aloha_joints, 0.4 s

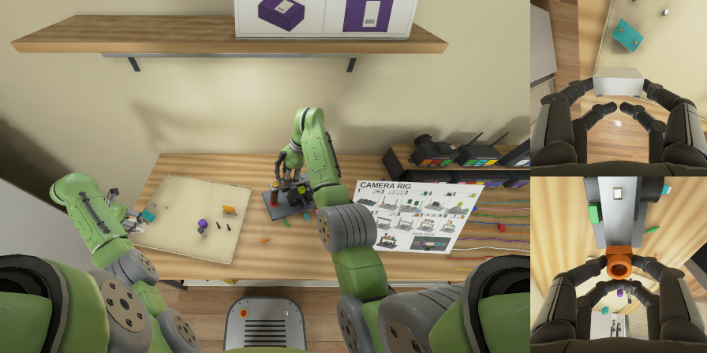R joints -8 7 83 17 142 140 -60, 549 -67 1039, -8 25 -97, -95 -32 0, 27, tips 18 -20 146, 18 23 146, -18 5 140, -18 -5 140. L joints 46 -12 80 33 45 -127 97, 390 517 942, 0 0 -100, 14 -99 0, 60, tips 18 37 147, 18 -39 147, -18 -10 141, -18 10 141. Torso joints 776. Base. Head 0 52. Camera 109 2 1615, 61 0 -79, 0 -100 0
[0.803, -0.201, 1.399, 0.575, 0.782, -2.211, 1.687, 0.47, 0.018, 0.037, 0.147, 0.018, -0.039, 0.147, -0.018, -0.010, 0.141, -0.018, 0.010, 0.141, -0.138, 0.121, 1.440, 0.305, 2.473, 2.443, -1.041, 0.21, 0.018, -0.020, 0.146, 0.018, 0.023, 0.146, -0.018, 0.005, 0.140, -0.018, -0.005, 0.140, 0.776, 0.000, 0.000, 0.000, 0.001, 0.909]

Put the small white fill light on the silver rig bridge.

[0.803, -0.202, 1.400, 0.576, 0.782, -2.211, 1.688, 0.35, 0.018, 0.016, 0.142, 0.018, -0.007, 0.139, -0.018, -0.010, 0.141, -0.018, 0.010, 0.141, -0.138, 0.111, 1.414, 0.325, 2.492, 2.416, -1.024, 0.09, 0.018, 0.014, 0.127, 0.018, -0.024, 0.117, -0.018, -0.024, 0.121, -0.018, 0.022, 0.121, 0.776, 0.000, 0.000, 0.000, 0.001, 0.909]
